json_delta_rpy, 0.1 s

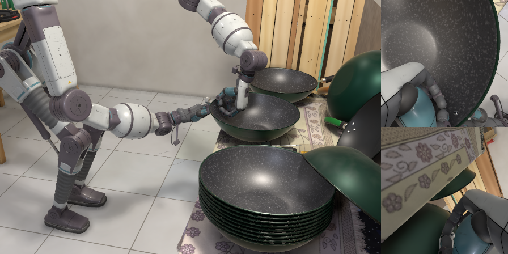R 679 90 624, 83 -23 50, 31 95 -9, 0, tips 24 47 133, 27 69 135, 9 55 84. L 690 92 624, -80 23 -55, -50 24 83, 0, tips 24 -45 133, 27 -69 135, 9 -54 82. Base. Camera 923 -1478 1347, -20 87 -46, 97 23 2

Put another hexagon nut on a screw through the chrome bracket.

{"left": {"index": {"index_x": -0.5, "index_y": -1.4, "index_z": -0.1}, "middle": {"middle_x": 0.0, "middle_y": 0.0, "middle_z": 3.4}}}
